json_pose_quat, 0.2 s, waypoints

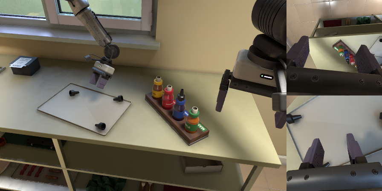R 123 -380 116, 63 -16 -76, -31 -95 -6, 48. L 483 234 457, 0 0 -100, 0 -100 0, 94. Base. Camera 849 169 718, -74 -31 -60, -40 92 2
{"right": {"position": [0.123, -0.380, 0.116], "rotation": [0.027, 0.924, -0.158, 0.347], "gripper": 0.048}, "left": {"position": [0.483, 0.234, 0.457], "rotation": [0.000, 1.000, 0.000, 0.000], "gripper": 0.094}, "base": [0.000, 0.000, 0.000]}

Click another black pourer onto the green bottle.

{"right": {"position": [0.127, -0.435, 0.099], "rotation": [0.035, 0.938, -0.170, 0.301]}, "left": {"position": [0.482, 0.234, 0.457]}}
